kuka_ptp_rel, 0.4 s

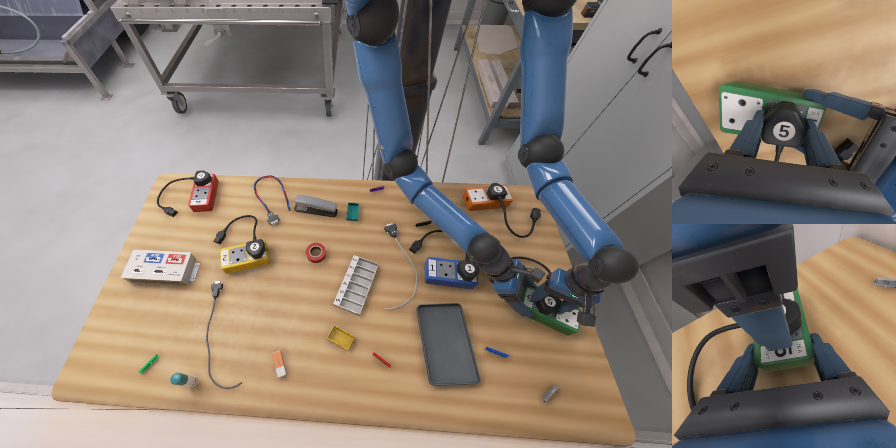R joints -24 21 69 27 -44 144, 638 108 878, 53 58 -62, 74 -67 1, 71. L joints -7 40 58 1 -96 146, 660 137 905, 2 -3 -100, -66 -75 1, 54. Torso joints 716. Base. Camera 786 -441 1701, -52 9 -85, 21 98 -3

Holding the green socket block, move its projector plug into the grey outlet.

R: PTP_REL {A1 0.01, A2 0.03, A3 -0.06, A4 0.02, A5 0.01, A6 -0.02}
R: GRIP(81.7)
L: PTP_REL {A1 -0.07, A2 0.18, A3 -0.37, A4 -0.23, A5 0.07, A6 -0.01}
L: GRIP(65.9)
